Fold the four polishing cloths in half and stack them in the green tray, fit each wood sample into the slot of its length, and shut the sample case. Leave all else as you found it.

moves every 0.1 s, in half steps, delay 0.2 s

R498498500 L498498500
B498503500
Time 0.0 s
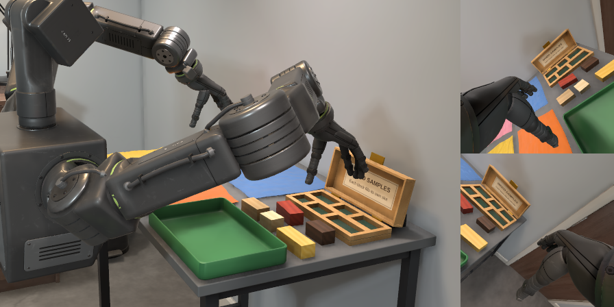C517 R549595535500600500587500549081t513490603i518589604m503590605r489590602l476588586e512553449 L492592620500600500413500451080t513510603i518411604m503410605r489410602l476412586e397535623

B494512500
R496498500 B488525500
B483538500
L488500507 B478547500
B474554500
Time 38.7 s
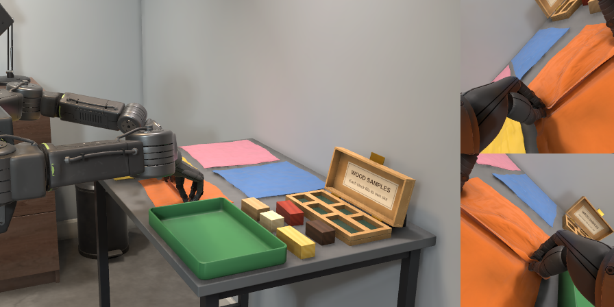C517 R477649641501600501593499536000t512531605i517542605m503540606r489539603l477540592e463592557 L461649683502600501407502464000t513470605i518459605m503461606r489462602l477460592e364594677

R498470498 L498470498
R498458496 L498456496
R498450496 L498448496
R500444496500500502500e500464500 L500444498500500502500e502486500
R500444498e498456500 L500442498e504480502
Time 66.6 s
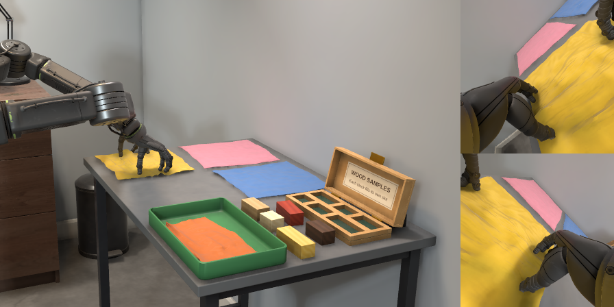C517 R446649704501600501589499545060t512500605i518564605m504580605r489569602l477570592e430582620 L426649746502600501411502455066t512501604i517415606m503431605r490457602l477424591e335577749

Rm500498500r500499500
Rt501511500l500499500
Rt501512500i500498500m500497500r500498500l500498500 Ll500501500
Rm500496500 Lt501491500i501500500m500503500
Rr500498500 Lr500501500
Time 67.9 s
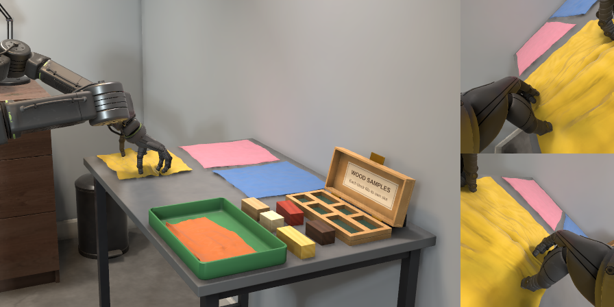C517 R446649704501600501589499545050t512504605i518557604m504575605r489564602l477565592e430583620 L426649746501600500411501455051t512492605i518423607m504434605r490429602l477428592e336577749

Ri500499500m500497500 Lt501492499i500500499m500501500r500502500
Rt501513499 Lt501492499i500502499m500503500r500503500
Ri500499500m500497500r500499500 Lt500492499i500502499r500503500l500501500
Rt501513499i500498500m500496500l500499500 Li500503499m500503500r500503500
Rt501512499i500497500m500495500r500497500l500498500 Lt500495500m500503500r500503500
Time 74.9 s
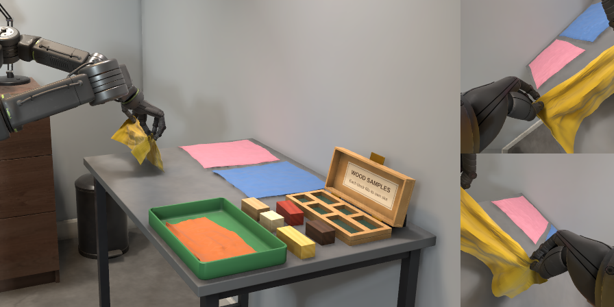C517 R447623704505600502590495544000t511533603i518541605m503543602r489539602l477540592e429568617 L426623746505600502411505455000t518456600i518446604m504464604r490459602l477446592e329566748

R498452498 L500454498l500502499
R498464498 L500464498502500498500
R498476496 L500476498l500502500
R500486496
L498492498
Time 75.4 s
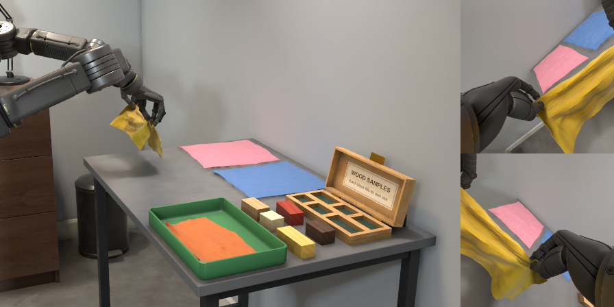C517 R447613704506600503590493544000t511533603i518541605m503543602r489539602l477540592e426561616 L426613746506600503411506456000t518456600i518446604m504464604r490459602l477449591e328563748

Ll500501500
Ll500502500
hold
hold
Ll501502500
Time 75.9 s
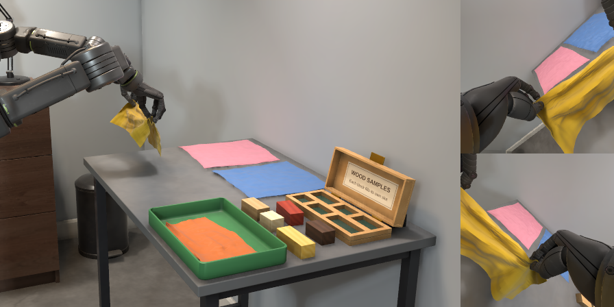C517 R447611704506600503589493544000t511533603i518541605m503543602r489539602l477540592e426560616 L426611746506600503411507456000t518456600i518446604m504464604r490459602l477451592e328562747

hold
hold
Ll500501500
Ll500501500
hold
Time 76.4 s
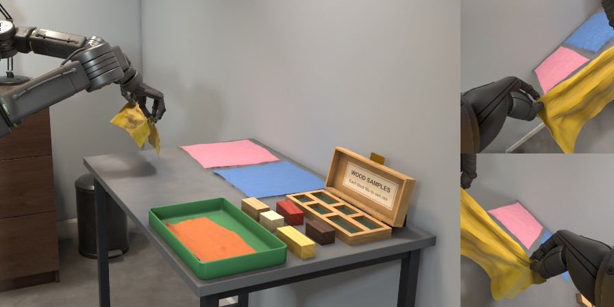C517 R447611704506600503589493544000t511533603i518541605m503543602r489539602l477540592e426560616 L426611746506600503411507456000t518456600i518446604m504464604r490459602l477453592e328562747

Ll500501500
hold
Ll500501500
Ll500501499
hold
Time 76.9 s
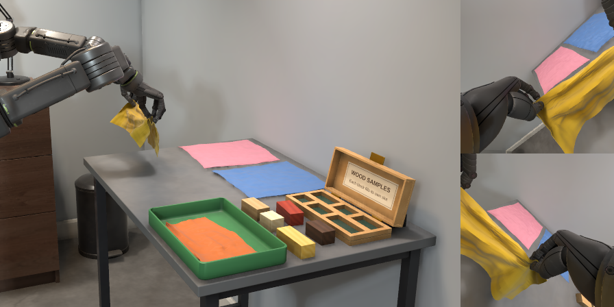C517 R447611704506600503589493544000t511533603i518541605m503543602r489539602l477540592e426560616 L426611746506600503411507456000t518456600i518446604m504464604r490459602l477455592e328562747

Ll500501500
hold
hold
Ri496478488
Ll500501500
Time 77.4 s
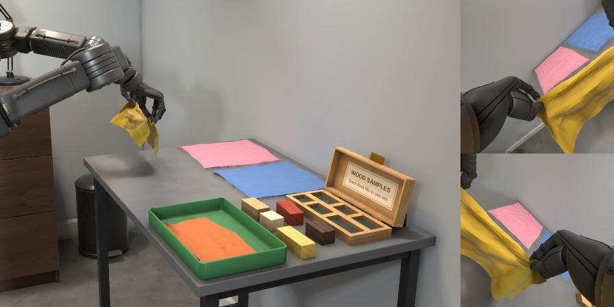C517 R447611704506600503589493544000t511533603i518541605m503543602r489539602l477540592e426560616 L426611746506600503411507456000t518456600i518446604m504464604r490459602l477456591e328562747

hold
Rt506532482m501496498 B500496500
Ll500501500 B500487500
B500475500
R503498490t506532481m500495498 L503496490 B500464500
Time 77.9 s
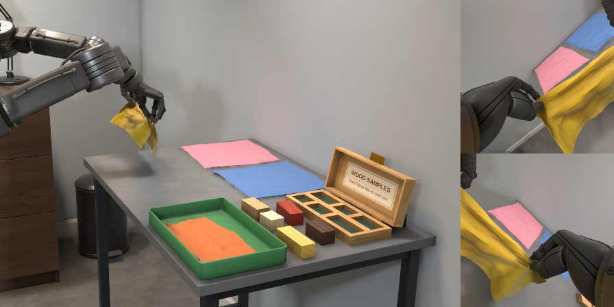C517 R447612704506600503590493544000t511533603i519541605m503543603r489539602l477540592e426560616 L426611746506600503411507456000t518456600i518446604m504464604r490459602l477457591e328562747

B500454500
B500446500
B500439499
B500434499
B500431500
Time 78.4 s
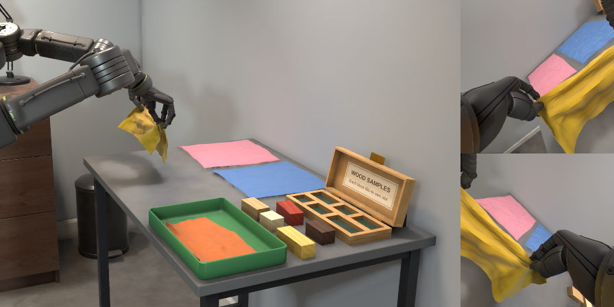C517 R456611687506600503590493544000t511534603i519542605m504543603r489539602l477540592e436560598 L436611728506600503411507456000t518456600i518446604m504464604r490459602l477458592e338562730

B500430500
B500431500
B500433499
B500438499
B500445500
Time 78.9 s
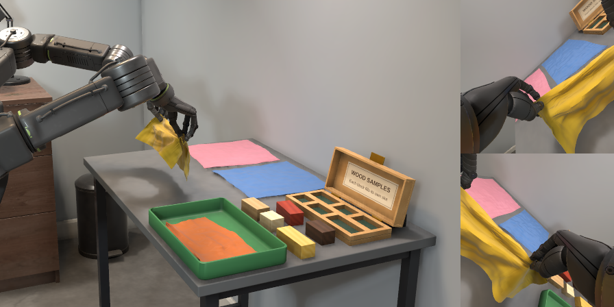C517 R474611656506600503590493544000t511534603i519542605m504543603r489539602l477540592e453560568 L453611697506600503411507456000t518456600i518446604m504464604r490459602l477458592e355562699

R498498500500502498500 B500453500
R496498502 B500462500
B500473500
R496498502500500500500 B500484500
hold
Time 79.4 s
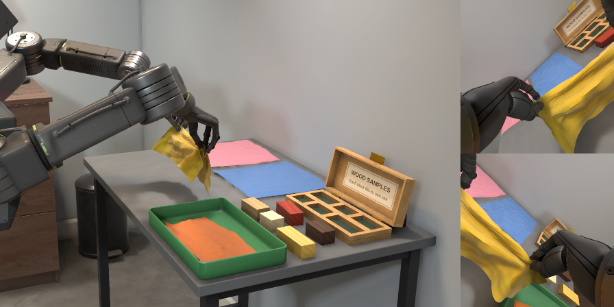C517 R487611633506600503590493544000t511534603i519542605m504543603r489539602l477540592e466560544 L466611675506600504411507456000t518456600i518446604m504464604r490459602l477458592e368562676

hold
hold
hold
hold
hold
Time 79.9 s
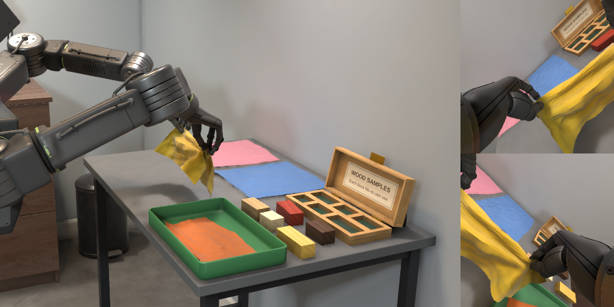C517 R489611629507600503590493543000t511534603i519542605m504543603r489539602l477540592e468560541 L468611670506600503411507456000t518456600i518446604m504464604r490459602l477458592e370562672

hold
hold
hold
hold
hold
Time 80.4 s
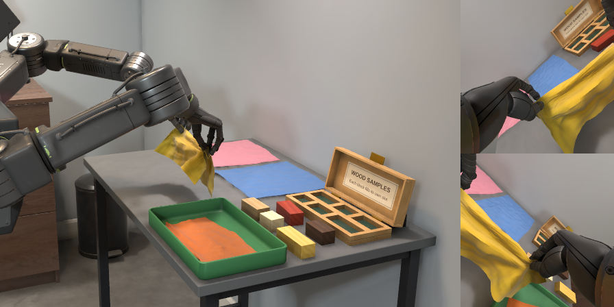C517 R489611628506600503590493543000t511534603i519542605m504543603r489539602l477540592e468560541 L469611670506600503411507456000t518456600i518446604m504464604r490459602l477458592e370562672

R503498488 L503498488
R507498480 L507498480
R516498465502500498500 L516498465502500498500
R525498451502500496500e512486457 L525498451502500496500
R531498436502500494500e511476442 L531498434502500494500
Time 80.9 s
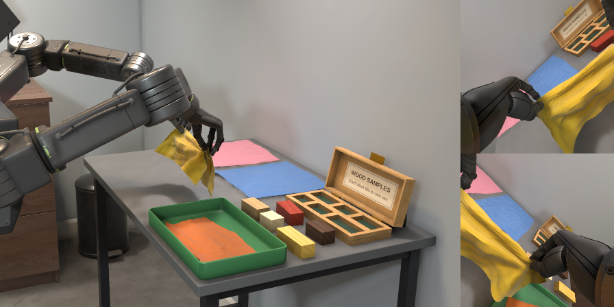C517 R489611627506600503590493543000t511534603i519542605m504543603r489539602l477540592e469560540 L469611669506600503411507456000t518456600i518446604m504464604r490459602l477458592e371562672

R538496424502500494500e512476430 L538498424502500494500
R540498416502500494500e516484423 L540498416502502494500
R543498412502500494500e516492417 L543498412502502494500m501508496
R543498412502500494500 L543498410504502494500
R543496412502500494500 L543498410504500492500i499517494
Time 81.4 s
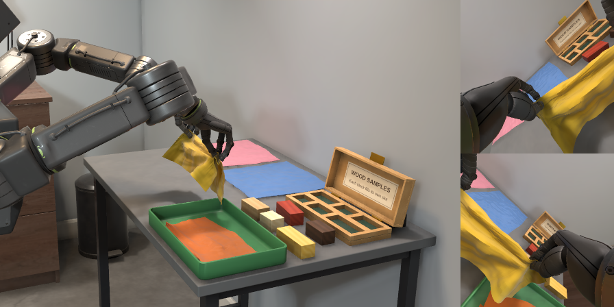C517 R495611617510599504589489543000t511534603i519542605m504543603r489538602l477540592e471557529 L475611658509599505411510456000t518456600i518446604m504464604r490459602l477458592e378560669

R543498412502500494500 L543498412e564488459
R543498412502500494500e515520411 L543498412502500492500e564488457
R543498412502500494500 L543498412502502492500e564490453
R543498412502500494500 L543498412502502492500e565494451
R542498414502500494500 L543500412502500492500e563496449
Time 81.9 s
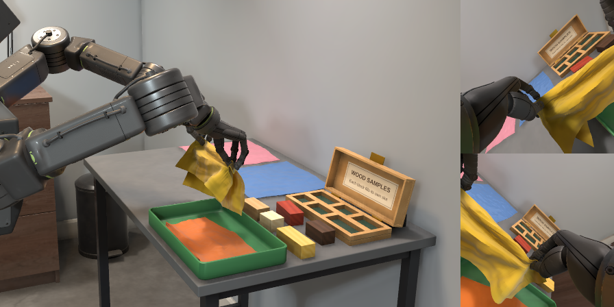C517 R504611600514599506589485543000t511534603i519542605m504543603r489538602l477540592e474557512 L484611642513599507411515457000t518456600i518446605m504466603r490459602l477458592e389557662

R540498414502500494500 L542500414502500494500e563500447
R540506418504502492500 L542508416502500492500e561504445
R538516422504502492500 L540516422505500490500
R533528434505500490500 L536526432505500488500
R529534445505500490500 L529532443505502488500
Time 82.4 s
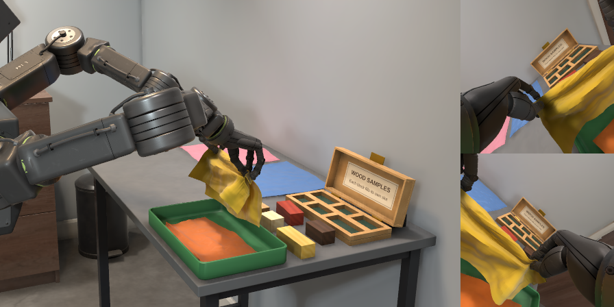C517 R513611582518598509588480543000t511534603i519542605m504543603r489538602l477540592e474561495 L493611623518598509412520457000t518456600i518446605m504466603r490459602l477458592e401556652

R522532459505500490500 L522532459505502490500
R515526473504500492500 L514526471502500492500
R507516484502500494500 L507518484502500494500
hold
hold
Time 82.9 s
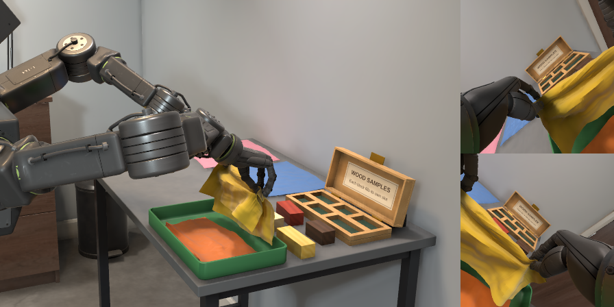C517 R518617573524597512587474542000t511534603i519542605m504543603r489538602l477540592e473567485 L499616614523597512413526458000t518456600i518446605m504466603r490459602l477458592e409559645

hold
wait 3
L496498502
R496498504 L496498504
hold
L496498504
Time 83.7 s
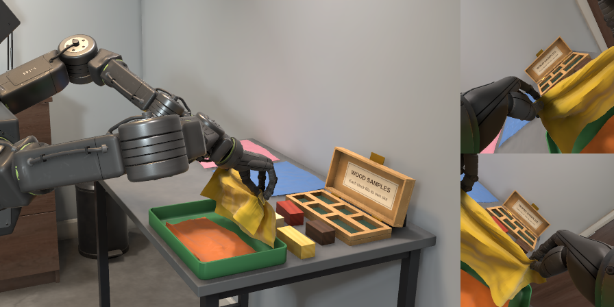C517 R519618572525596512587472542000t511534603i519542605m504543603r489538602l477540592e473568484 L499618613525596512413528458000t518456600i518446605m504466603r490459602l477458592e410560644

hold
hold
hold
hold
hold
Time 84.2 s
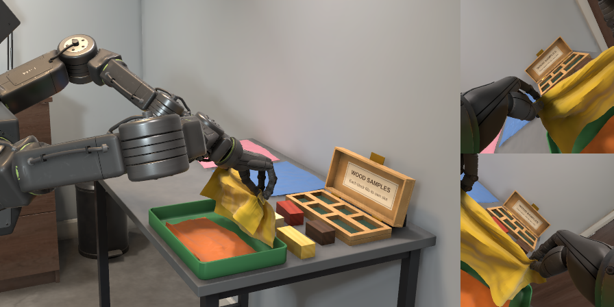C517 R519618573525596512587472542000t511534603i519542605m504543603r489538602l477540592e473568484 L499618614525596512413528458000t518456600i518446605m504466603r490459602l477458592e410560644

R494498498500500502500 L494498500
R490498495 L490498497498500502500
R484496493498500504500 L482498493498500506500
R476496491496500508500 L476498491496500508500
R471496488495500510500 L471498488495500510500
R465498486493500512500 L467498486493500512500e492486502
R463498482493500514500 L463498484493500514500
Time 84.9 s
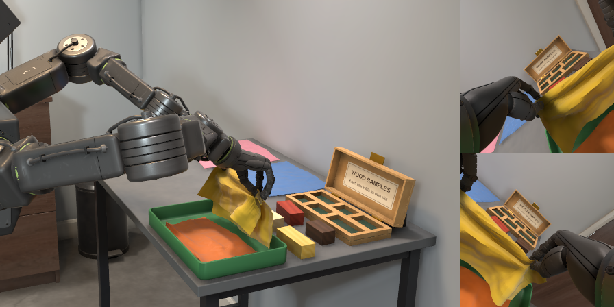C517 R517618572523597511587474542000t511534603i519542605m504543603r489538602l477540592e473568483 L497618613523597511413525458000t518456600i518446605m504466603r490459602l477458592e409560645

R461498482493500514500 L461496482493500514500
R461496482493500514500 L461496482493500516500
R461496482493500514500 L461496482493500514500
R461496484493500516500e492486492 L461498482493500514500
R461496482491500516500 L461498482493500514500
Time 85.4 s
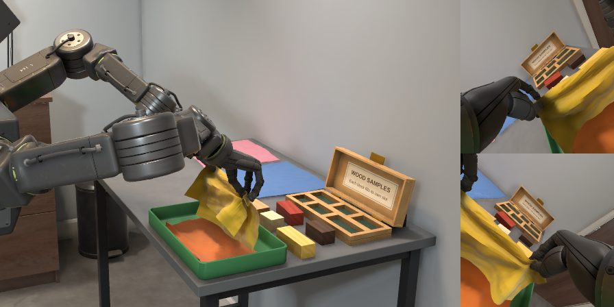C517 R510618568515599507589483543000t511534603i519542605m504543603r489538602l477540592e471567481 L490618610515599507411516457000t518456600i518446605m504466603r490459602l477458592e408557645

R461496482491500516500 L461498482493500516500
R459498482491500514500 L461498482491500516500
R461498482493500514500 L461498482491500516500
R461498482493500514500 L461498482493500514500
R461498482493500514500 L461498484493500514500e492492502
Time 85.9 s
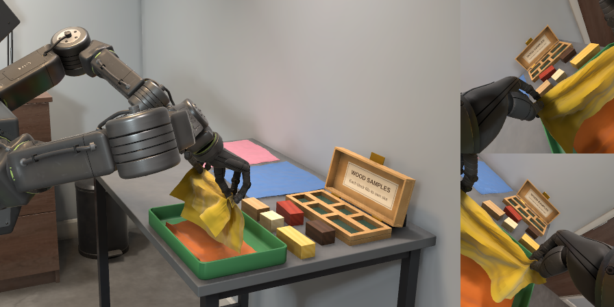C517 R503617565505600503590494543000t511534603i519542605m504543603r489538602l477540592e470565478 L483617606505600503410506457000t518456600i518446605m504466603r490459602l477458592e406556646

R461498482493500514500 L461498484493500514500e490480495
R461498482493500514500 L461496484493500514500e489472489
R461498484493500516500 L461496482493500516500e490474491
R463500484493500516500 L463500482493500516500e494484494
R465504486493500516500 L467504484493500516500
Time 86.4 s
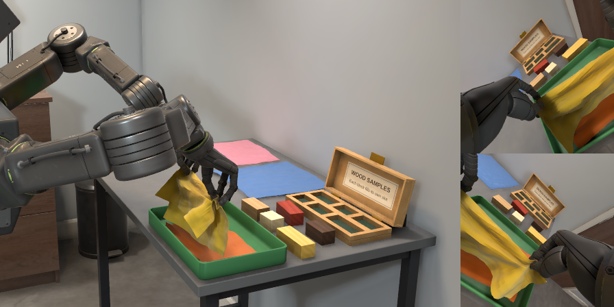C517 R496617562497600499590503543000t511534603i519542605m504543603r489538602l477540592e468564476 L477617603497600498410497457000t518456600i518446605m504466603r490459602l477458592e404553647

R473512489493500512500 L473514489493500512500
R480520493493500510500 L478522493493500510500
R490528497496500508500 L488528497496500508500
R500532502496500508500 L500532502496500508500
R512530507 L512530507
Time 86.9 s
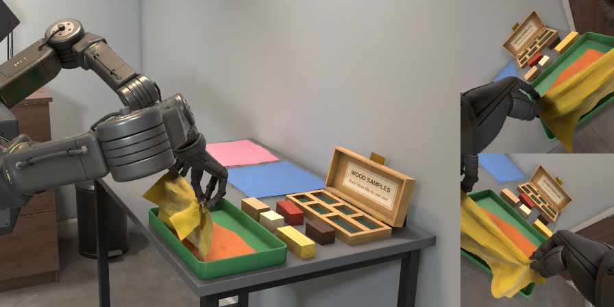C517 R490619558487599494589514543000t511534603i519542605m504543603r489538602l477540592e468564475 L470619600487599494411486457000t518455600i518446605m504466603r490459602l477458592e404552646

R521524511498500504500 L521526513498500504500
R529520516498500504500 L527522515498500504500
R533518518 L531518518
R533518518498500504500 L533518518498500504500
R533518518e512498531 L535518520
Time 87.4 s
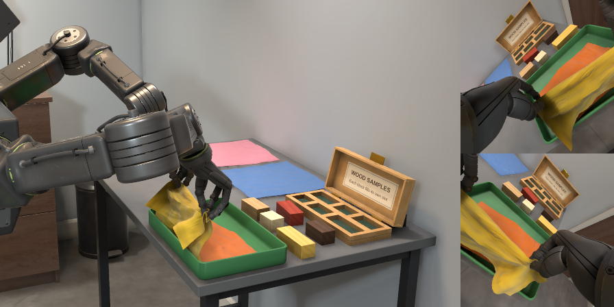C517 R492624560483598492589519543000t511534603i519542605m504543603r489538602l477540592e470566478 L472624601483598492411481457000t518455600i518446605m504466603r490459602l477458592e406556646

R533518518498500502500 L535518520498500502500
R533520518498500502500 L533520520498500502500
R531522518 L531522518
R531524518500500502500 L529526518500500502500
R531526516500500502500 L529526516500500502500
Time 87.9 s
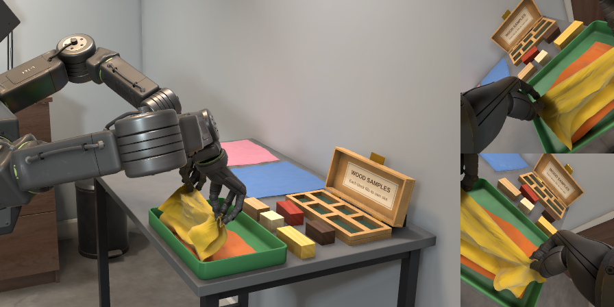C517 R499628563481598491588521542000t511534603i519542605m504543603r489538602l477540592e472566483 L479628604481598490412479458000t518455600i518446605m504466603r490459602l477458592e409561646

R529526516500500502500 L529528516498500504500
R529528516498500502500 L529528516
R527530515498500502500 L527530515
R525530515498500502500 L525532513500500502500
R521532513 L523532513
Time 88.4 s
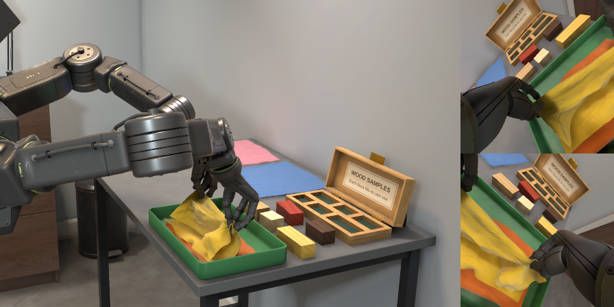C517 R505633566479597490588523542000t511534603i519542605m504543603r489538602l477540592e475568488 L485633607478597489413476458000t518455600i518446605m504466603r490459602l477458592e413566644

R519530511500500502500 L519530511500500502500
R516528509 L515528511
R512522507 L512522509
R508516504 L508516506498500500500
R504508504500500500500 L504510504
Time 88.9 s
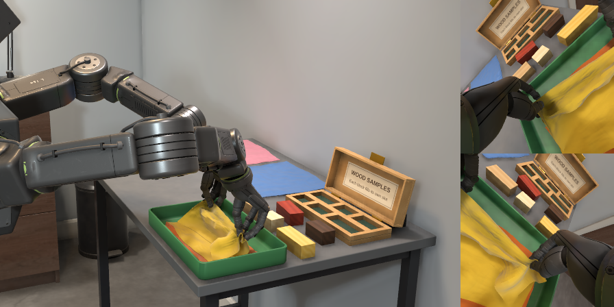C517 R510639568477597489587525542000t511534603i519542605m504543603r489538602l477540592e477571493 L490639609477597489413474458000t518455600i518446605m504466603r490459602l477458592e416571642

hold
hold
hold
hold
R496500500500500498500 L494500500502500498500
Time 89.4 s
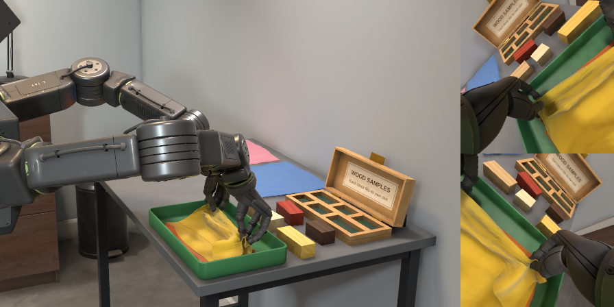C517 R511642569477597489587526542000t511534603i519542605m504543603r489538602l477540592e477572494 L491642610477597488413474458000t518455600i518446605m504467603r490459602l477458592e417574642

R492500498502500496500 L492500498502500496500
R488502495502500492500 L488502495504498492500
R486504493505500488500 L486502495507498488500
R484504493505500486500 L484504495507500486500
R484504493507500486500 L482504493507500486500
R484504495505500488500 L484504493505500488500
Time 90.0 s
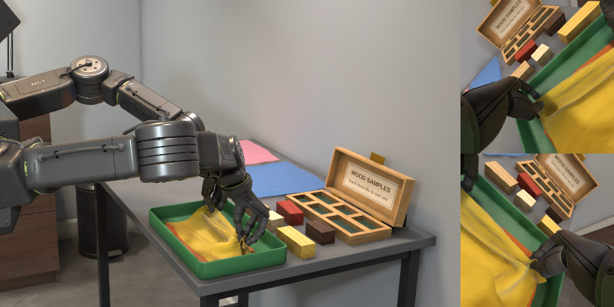C517 R510642568481598491588521543000t511534603i519542605m504543603r489538602l477540592e477572493 L490642610481598491412479457000t518455600i518446605m504467603r490459602l477458592e416573643

R486502495504500492500 L486502493505500490500
Ll501501500
hold
R496498500500500498500 L496500500
hold
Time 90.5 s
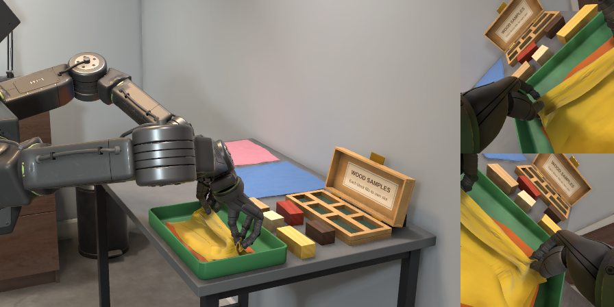C517 R508643567487599494589515543000t511534603i519542605m504543603r489538602l477540592e476573489 L488643608487599494411486457000t518455600i518446605m504466603r490459602l477458592e415571644

Ll500499500
hold
Rt506531483i496478488 Lt500480487
Rt504521490i497487494m500500499r499506501l498505501 Lt498490494i499512496m500497499r499495501l498495501
R496500500502500498500t502499499i499505500m500511502r499514501l498516501 L496498502500500498500t496511502i499501499m499485502r499485501l498486501
R496500500502500496500t501483501i500519500m500518502r499521500l499522501 L496498500502500496500t495526505i499493501m499473503r500482500l498481501
R496500500502500494500t501480502i497521500m500517502r500518499l501517500 Lt494530505i499491501m500474503l500485500
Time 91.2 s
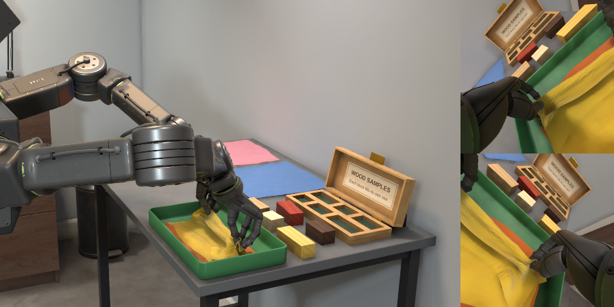C517 R508643567487599494589514543000t511534603i519542606m504543603r489539602l477540592e476573489 L488643608488599494411486457000t518455600i518446605m504466603r490458602l477458592e415571644

R496498500502500494500t501481501i498518499r501511499 L494498500502500494500t496526503i500491501m501482500r501492499l501491499
R494498498504500494500t500492500i498507499m500504500r501506500l502505499 L494498500502500494500t498510501i500497500m501493500r500495499l502495499
R494498498504500492500t500498500e498496498 L494498500502500492500t500502500m500498500
Rt500501500i500499500 L494498500502500494500r500498500
R496498500502500494500 Ll500499500
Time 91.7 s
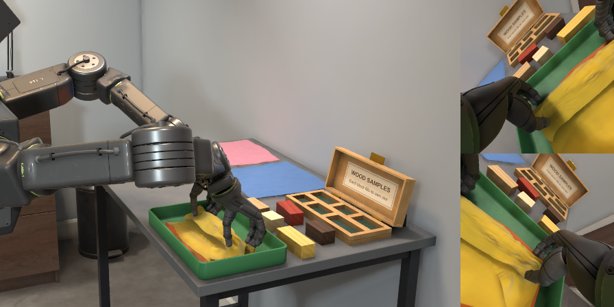C517 R508643567490599495590511543035t513515604i518563605m504563606r489561602l476562592e476573488 L488643608490599495411489457036t512486605i517437605m504437605r490439602l476438592e414570644

L496500500502500496500t500499500
hold
hold
hold
hold
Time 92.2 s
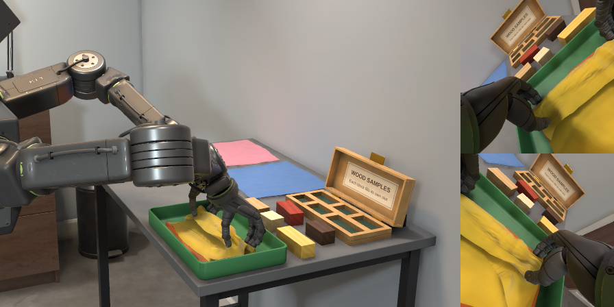C517 R508643567493600497590507543034t513516604i517562605m504563605r489563602l477564592e476572488 L488643608493600497410492457034t512484605i517438605m503437605r490437602l477436592e414570645

R498494500500500498500 L498494502
R498490500 L498490502500500498500
R498482500502500496500 L498482502502500496500
R500476502502500494500 L500476502
R500468502504500494500 L500468502502500494500e496480496
